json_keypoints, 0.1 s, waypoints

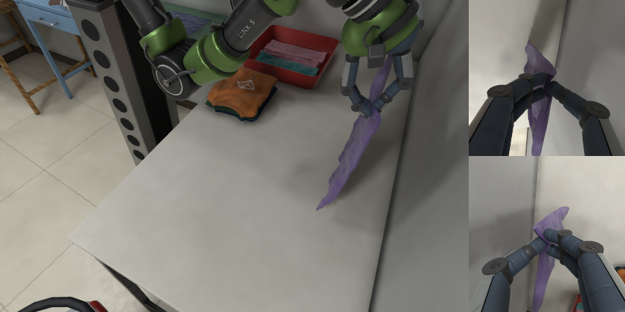R 651 -261 380, 26 -1 -97, -95 -17 -25, 0, tips 0 -10 145, 12 4 147, -12 5 147. L 661 -43 381, 26 -1 -97, 97 0 26, 0, tips 0 9 146, 12 -7 148, -12 -8 147. Base. Camera 607 -671 659, -28 59 -76, 90 43 0
{"right": {"points": [620.3, -259.8, 495.8, 660.9, -259.5, 382.4, 641.8, -262.8, 377.3], "thumb": [0.0, -9.9, 145.4], "index": [11.5, 4.2, 147.0], "middle": [-11.5, 5.3, 147.0]}, "left": {"points": [630.0, -41.1, 496.9, 670.8, -42.6, 383.7, 651.5, -42.6, 378.5], "thumb": [0.0, 8.6, 145.6], "index": [11.5, -7.5, 147.6], "middle": [-11.5, -8.4, 147.4]}, "base": [0.0, 0.0, 0.000]}

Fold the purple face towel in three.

{"right": {"points": [620.8, -260.1, 495.4, 661.4, -259.8, 382.0, 642.4, -263.2, 377.0], "thumb": [0.0, 2.6, 139.8], "index": [11.5, -5.4, 141.8], "middle": [-11.5, -4.5, 142.4]}, "left": {"points": [630.3, -42.8, 497.0, 671.3, -43.3, 383.7, 651.9, -43.3, 378.5], "thumb": [0.0, -4.1, 140.0], "index": [11.5, 3.6, 142.2], "middle": [-11.5, 2.5, 142.7]}, "base": [0.0, 0.2, 0.000]}
